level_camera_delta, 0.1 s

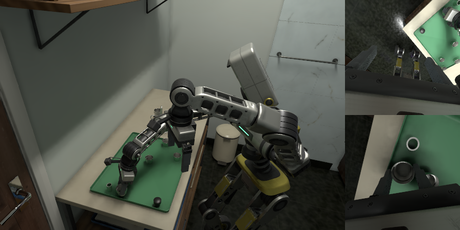R -192 827 719, -26 96 -9, -32 0 95, 49. L 38 467 540, 0 100 0, -33 0 95, 110. Base. Camera 869, 2 52 86, 100 -5 0

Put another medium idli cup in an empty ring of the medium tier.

R500475501500500500490 B500500500
